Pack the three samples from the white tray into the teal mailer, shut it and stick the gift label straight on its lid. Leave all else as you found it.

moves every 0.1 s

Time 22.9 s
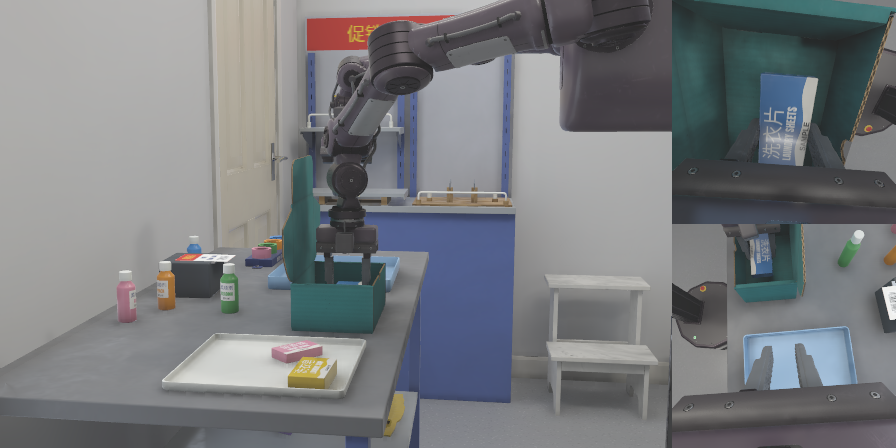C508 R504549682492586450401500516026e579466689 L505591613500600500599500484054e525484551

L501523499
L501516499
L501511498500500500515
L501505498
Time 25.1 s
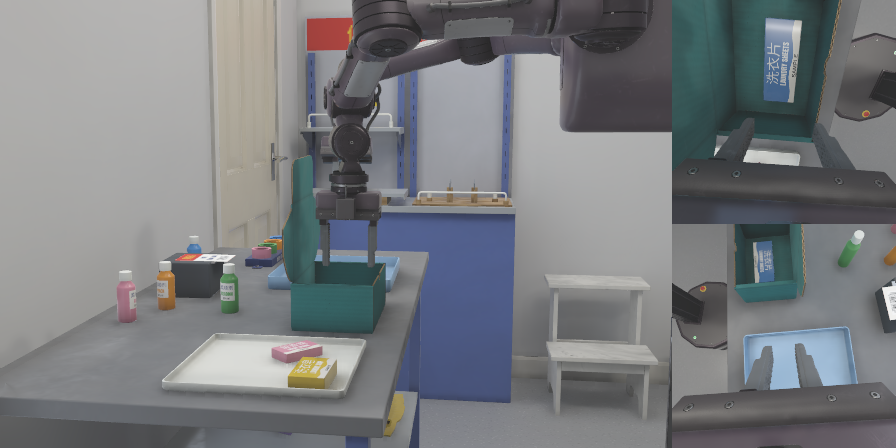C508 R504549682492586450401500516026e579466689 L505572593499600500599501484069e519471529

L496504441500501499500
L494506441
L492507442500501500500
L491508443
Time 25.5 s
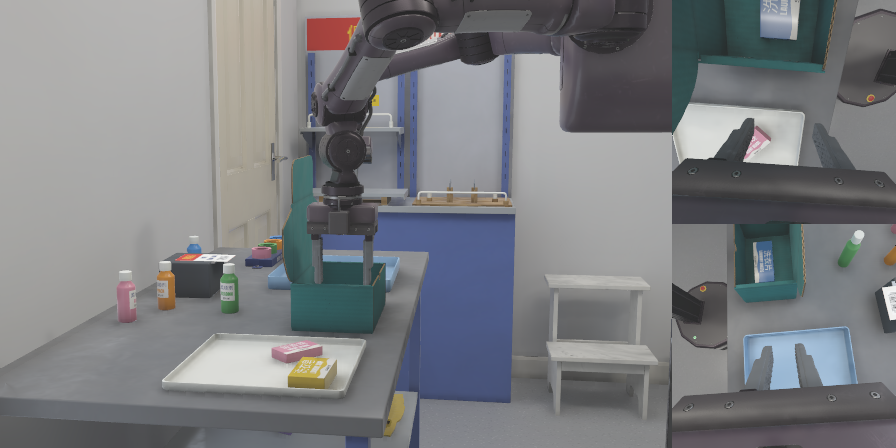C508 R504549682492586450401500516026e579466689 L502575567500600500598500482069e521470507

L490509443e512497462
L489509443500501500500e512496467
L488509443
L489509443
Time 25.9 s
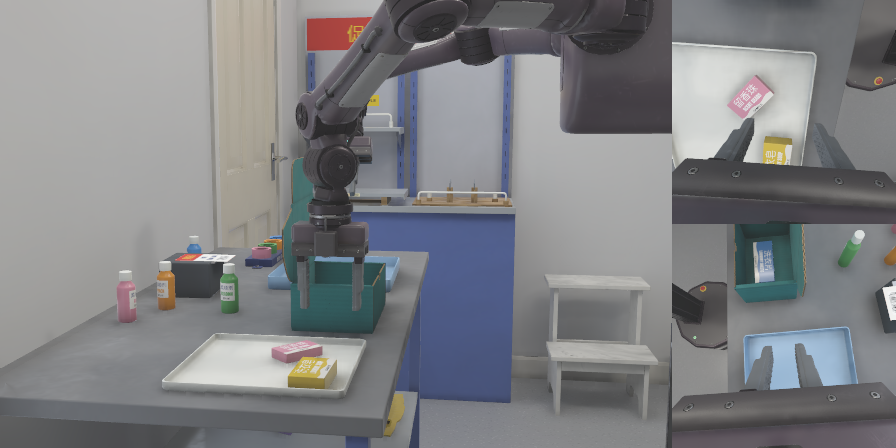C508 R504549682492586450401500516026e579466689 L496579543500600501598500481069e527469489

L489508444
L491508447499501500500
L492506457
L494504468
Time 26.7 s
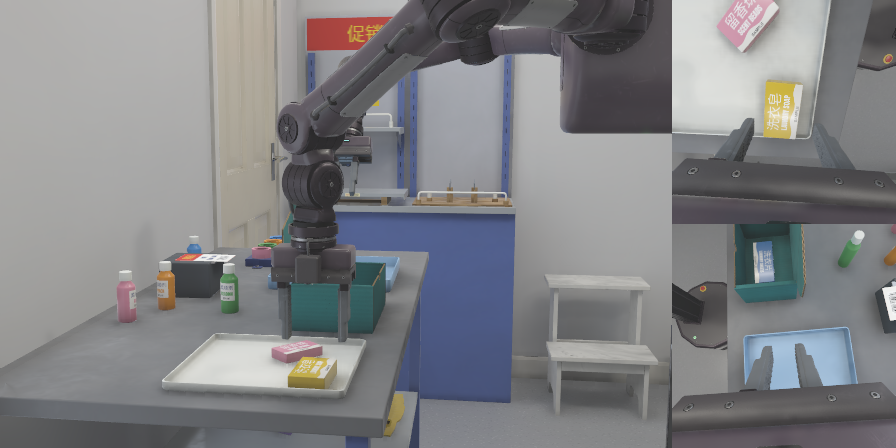C508 R504549682492586450401500516026e579466689 L492583519500600500598500480069e536470476

hold
hold
L501499501
L501499502
hold
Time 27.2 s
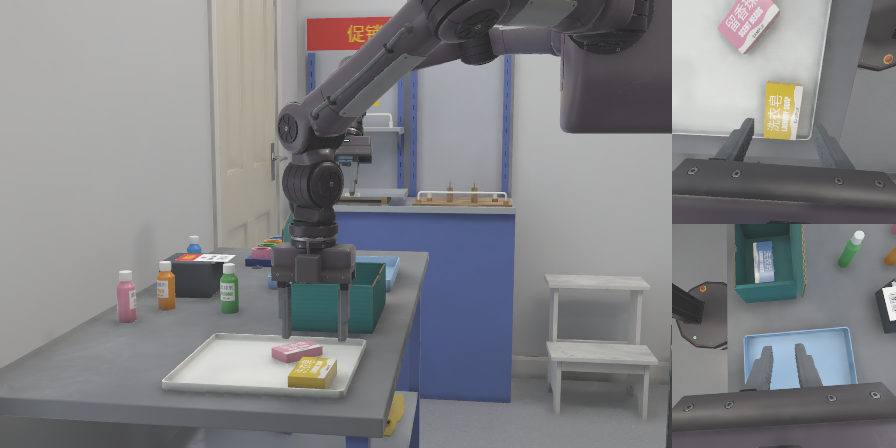C508 R504549681492587450401500516026e579466689 L491583519500600500598500480069e536470477

L502500500
hold
hold
L500508500
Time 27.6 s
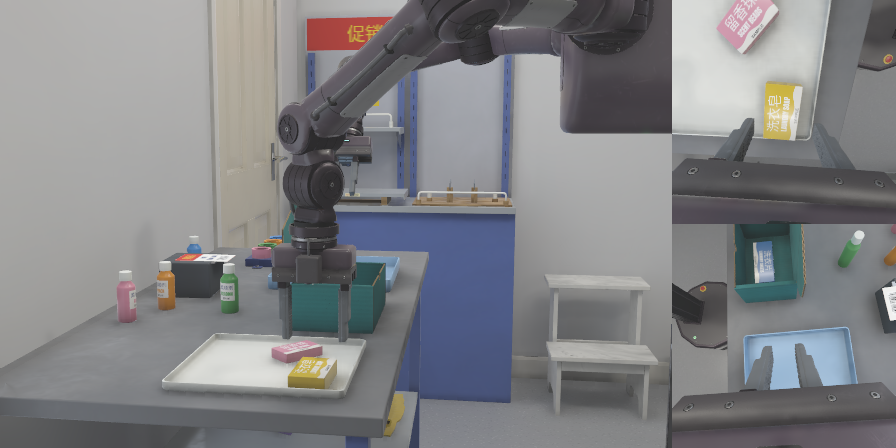C508 R504549681492587450401500516026e579466689 L492583519500600500598500480069e536470477

L500518501501501500500
L500523501
L500523501
L501520500
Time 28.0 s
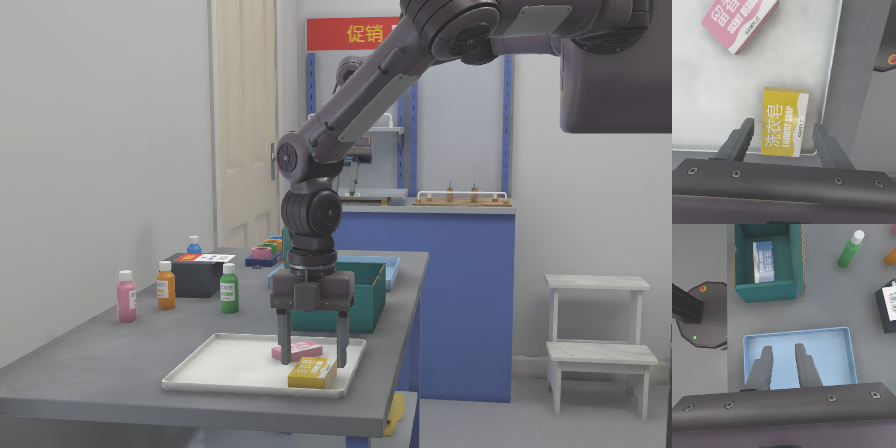C508 R504549682492587451401500516026e579466689 L491594520500600501598500479069e533475480

L501514500
L501507500
hold
hold
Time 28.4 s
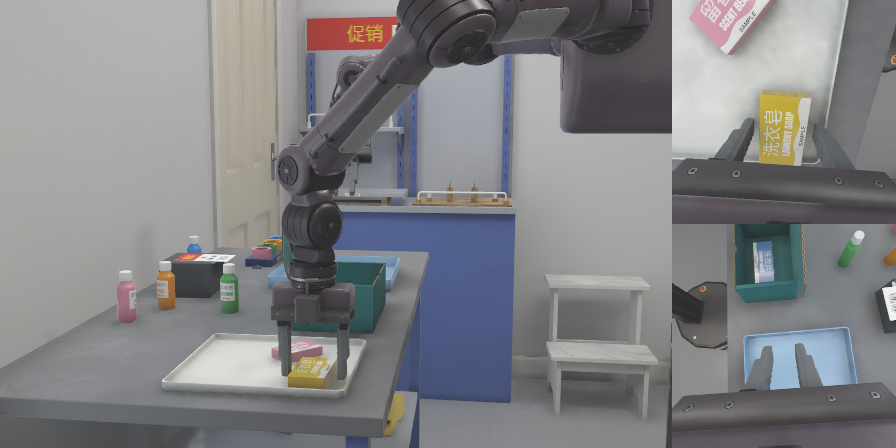C508 R504549682492587450401500516026e579466689 L491597520500600501598500479069e533477481

L501499499500500501478
L501499499
hold
hold
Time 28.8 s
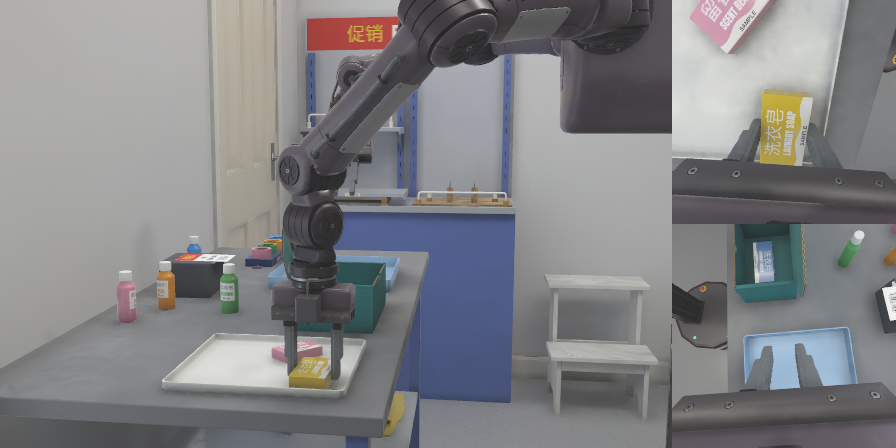C508 R504549682492587450401500516026e579466689 L491597519499600501598501479051e533477481

hold
hold
L501499500500500500495
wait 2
L502484503
L504469509
L510462522
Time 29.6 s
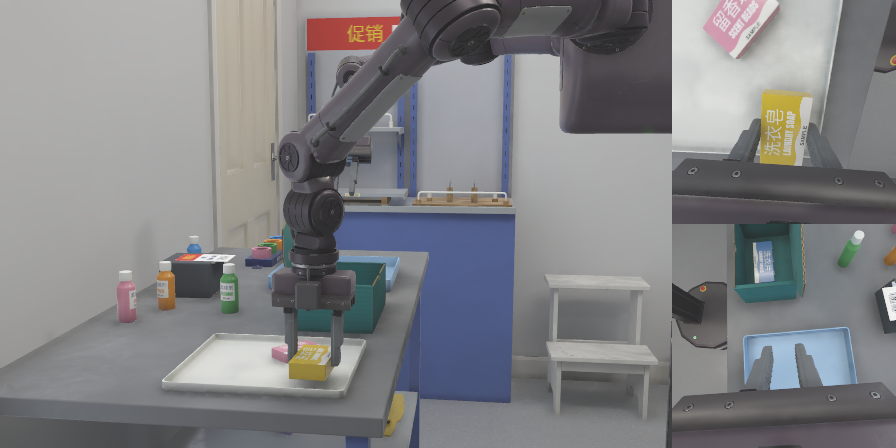C508 R504549681492587450401500516026e579466689 L491592521499600501598501479051e534474479

L516463535500499499500
L518471545
L520480551499499500500
L521486554499499500500e481499530
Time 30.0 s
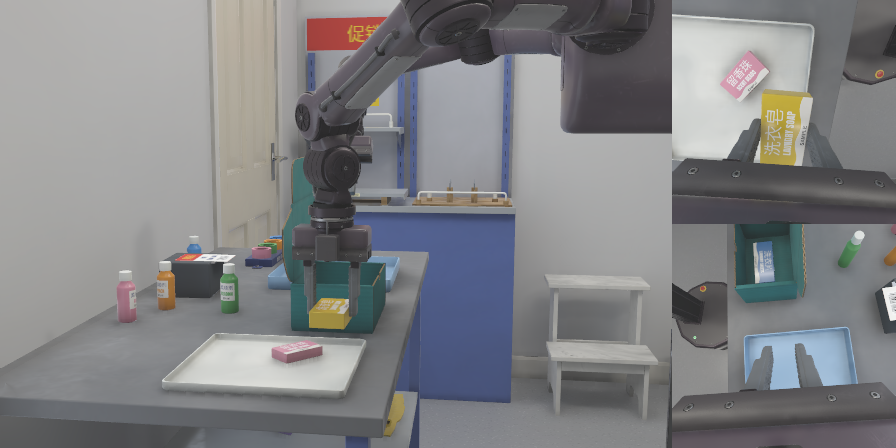C508 R504549682492586450401500516026e579466689 L499578540499600500598501481051e531471483

L521487554500499500500e480500536
L520486554e481500539
L518485555501499500500e483499540
L515484555e485500543
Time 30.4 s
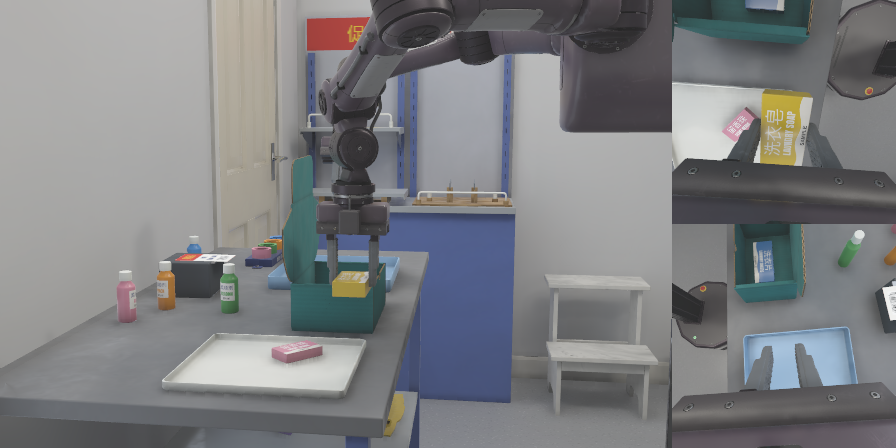C508 R504549682492586450401500516026e579466689 L507572564499600500598501482051e523471499

L513483555500499500500e487499548
L510486555500498500500e489499553
L505490556e493501555
L501494557e498501557
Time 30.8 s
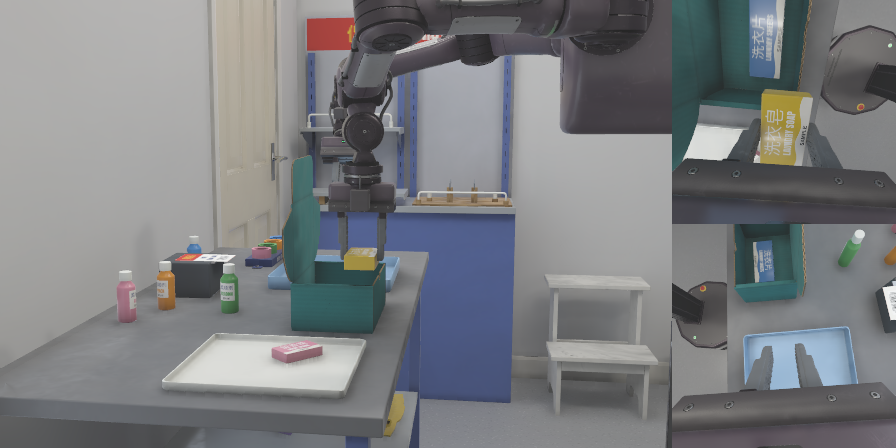C508 R504549682492586450401500516026e579466689 L511567589500600500599500484051e519470520

L498498558e503496561
L495504555e508497562
L492506552
L493505543
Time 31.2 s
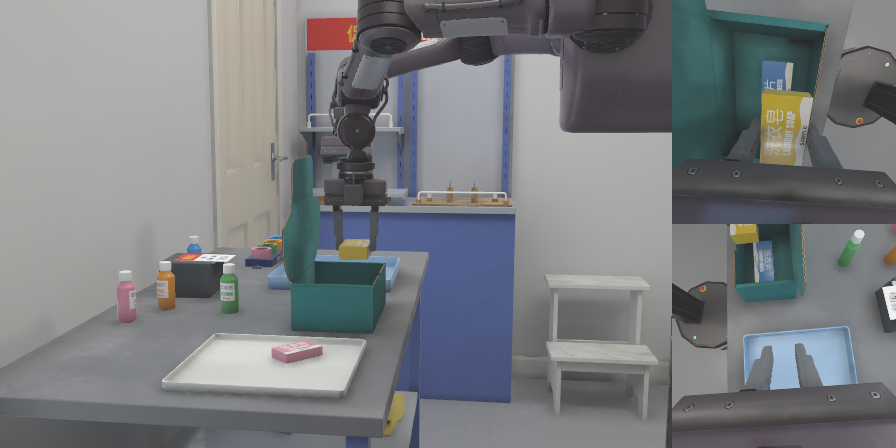C508 R504549682492586450401500516026e579466689 L508568614500600500599500484051e522470546

L495504531
L498501515
L500500503
L500499498
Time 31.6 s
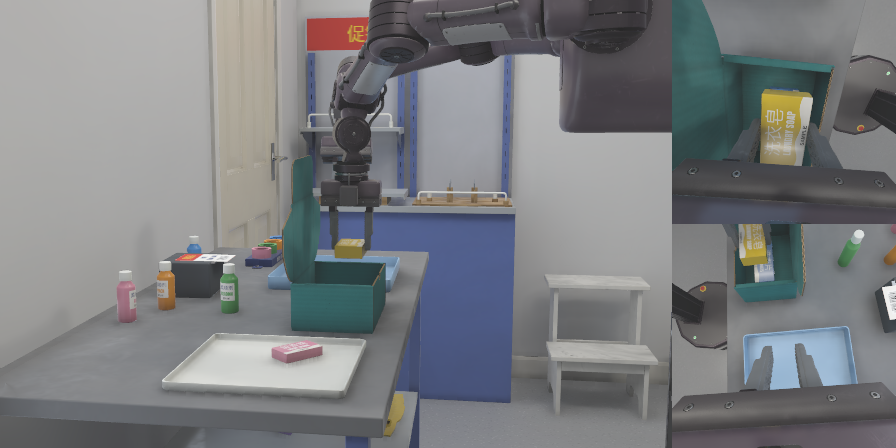C508 R504549682492586450401500516026e580466690 L507569623500600500599500484051e525472556

hold
hold
hold
hold
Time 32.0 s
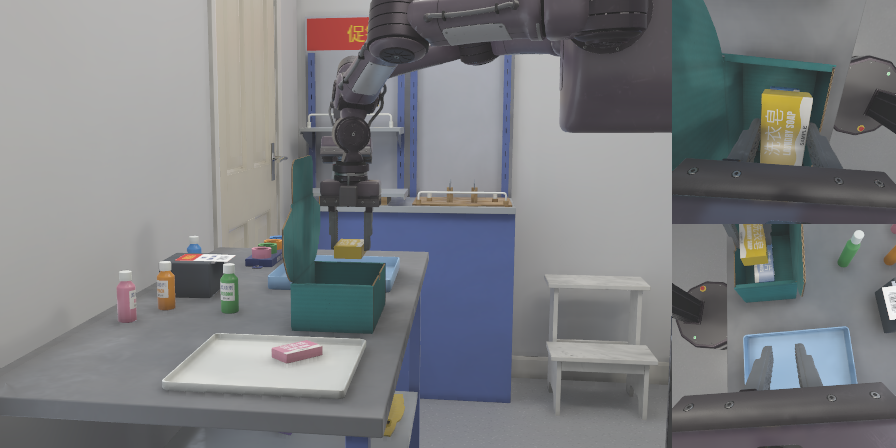C508 R504549682492586450401500516026e579466689 L507569623500600500599500484051e525472556

L501499497
hold
hold
hold
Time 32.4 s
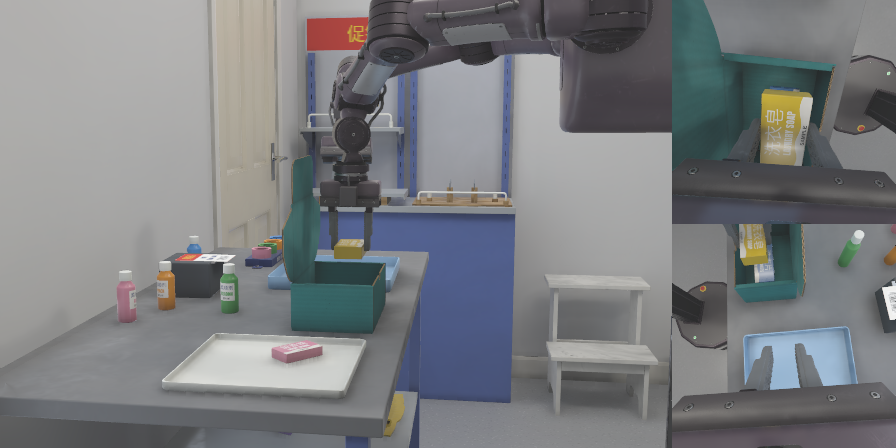C508 R504549682492586450401500516026e579466689 L507569622500600500599500484051e525472555

hold
L501510498
L501522498
L501530498
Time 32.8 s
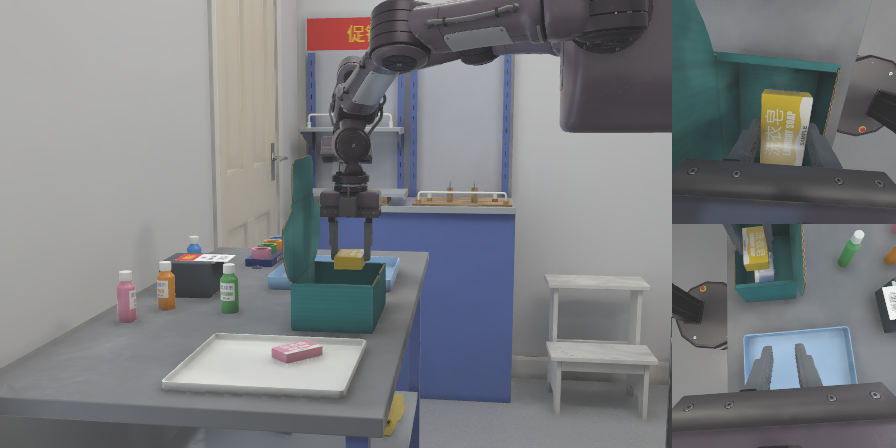C508 R504549682492586450401500516026e579466689 L507574622500600500599500484051e526475556

L501533498500500500500
L501533498
L501528499
L501520498
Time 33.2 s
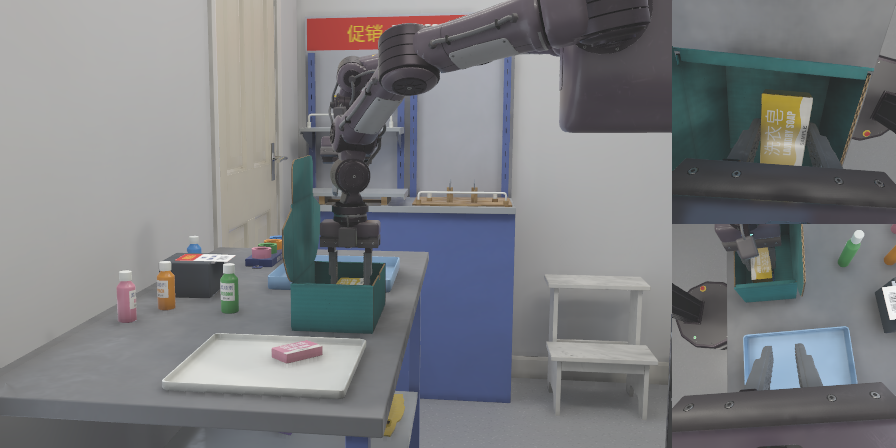C508 R504549682492586450401500516026e579466689 L507590623500600500599500484051e529484560

L502513498500501500514
L501506498
L501501498
hold
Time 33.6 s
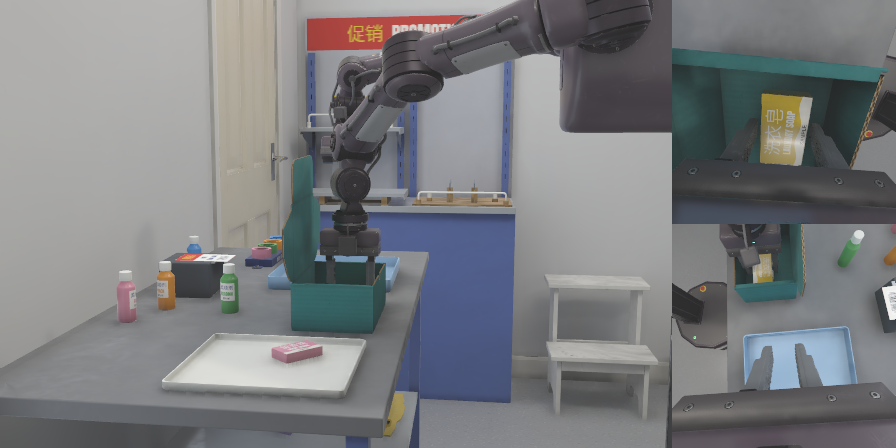C508 R504549682492586450401500516026e579466689 L507593622500600500599500483065e531487562

hold
hold
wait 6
L502484496
L503467494e489478489
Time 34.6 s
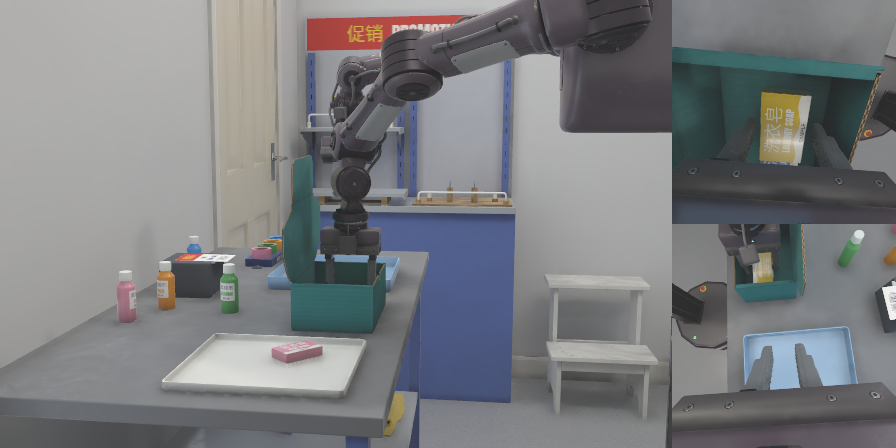C508 R504549682492586450401500516026e579466689 L507590622500600500599500483065e530485560

L504455487500505500500e484470482
L507452478500511500500e483466471
L510457465500515500500
L513468454500517499495
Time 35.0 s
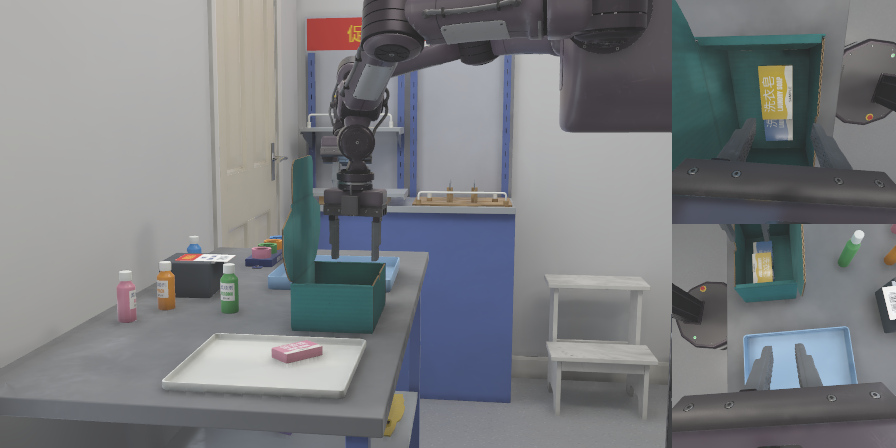C508 R504549682492586450401500516026e579466689 L509571613499600500595501470065e522470546

L512481446500518499500
L508492442500519499500
L501503441500519499500e498492452
L494511443500519500500e501493456
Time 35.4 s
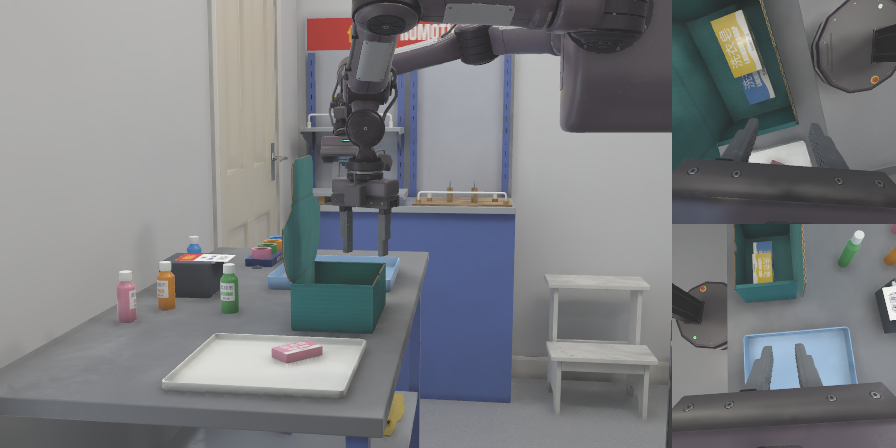C508 R504549682492586450401500516026e579466689 L512567589500600501583500444060e518464523

L488517446500519500500
L482520448499517500500
L476521451499513500500
L469519455500508500500
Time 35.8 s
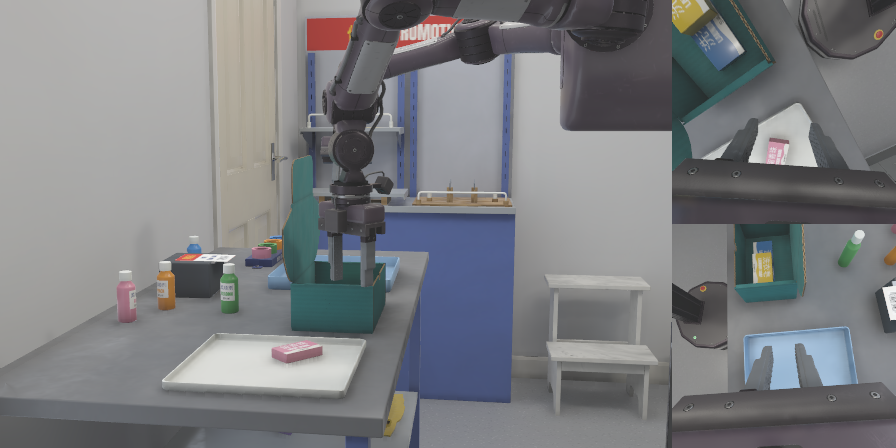C508 R504549682492586450401500516026e579466689 L506574569500600500568500427060e521464507

L463517460500504500500
L462515465e502514491
L467512472e501513497
L475508480
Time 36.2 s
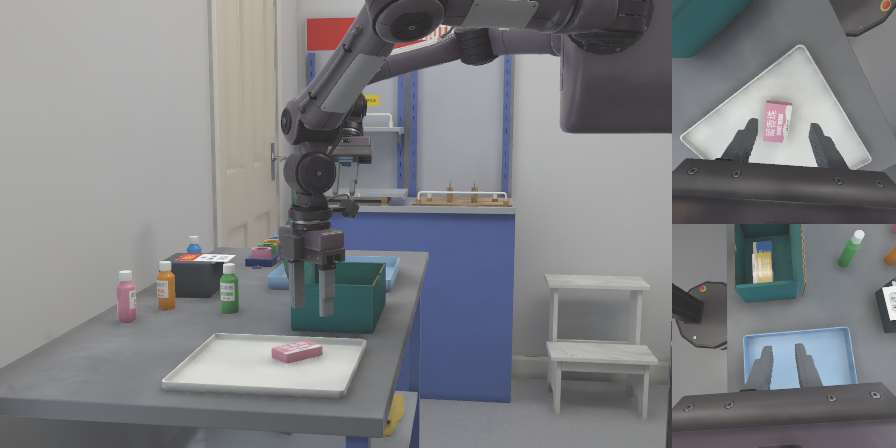C508 R504549682492587450401500516026e579466689 L488582551501600500564500423060e522469501

L486503490
hold
hold
hold
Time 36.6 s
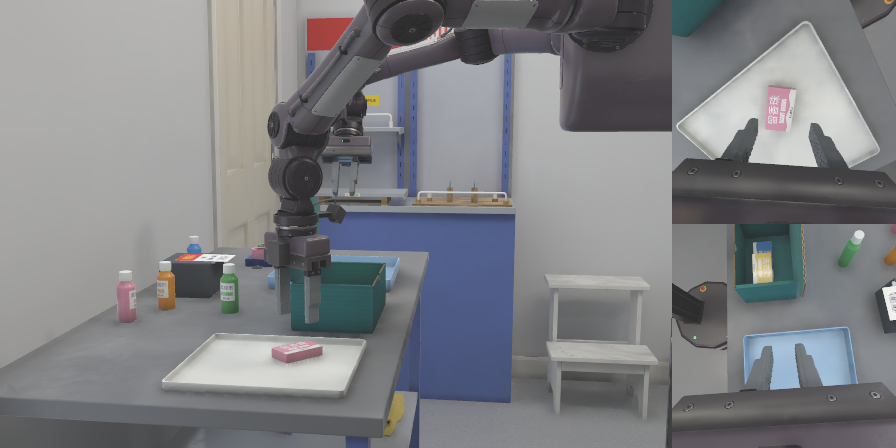C508 R504549682492586450401500516026e579466689 L484583549500600500564500423060e522469501

hold
hold
L500499500
L501499501
hold
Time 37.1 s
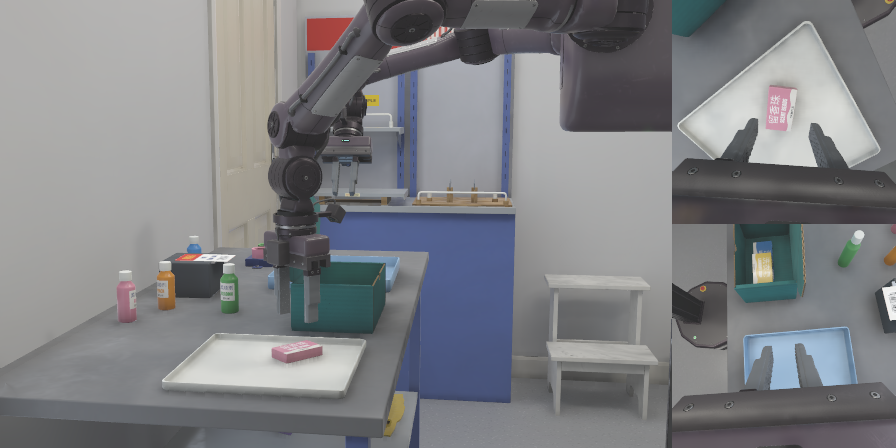C508 R504549682492586450401500516026e579466689 L484583549500600500564500423060e522469502

hold
hold
L501510501500501500500
L500520502500502500500
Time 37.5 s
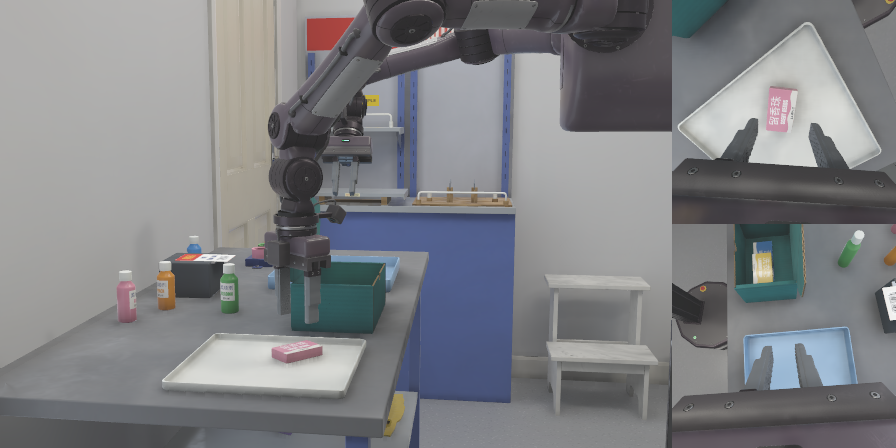C508 R504549682492586450401500516026e579466689 L484585550500600500564500423060e522470503

L501526502500502500500
L500526502501502501500
L501523500
L501516499
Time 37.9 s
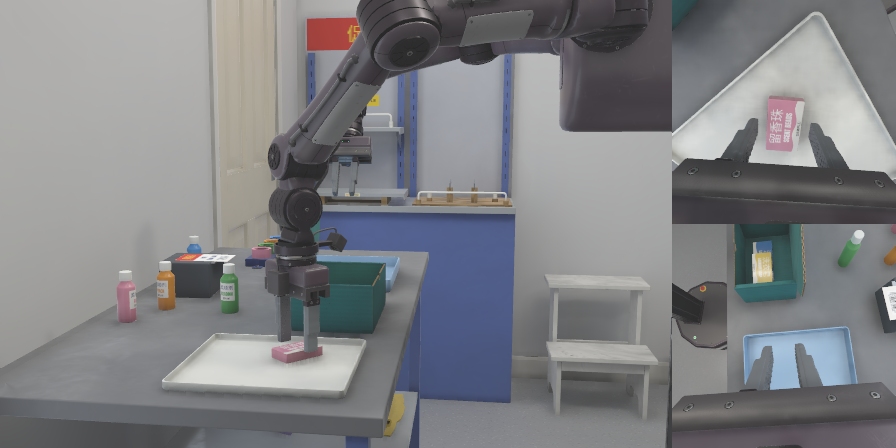C508 R504549682492586450401500516026e579466689 L484596551500600500562500421060e521477507

L501508499
hold
hold
L501499500500500500477
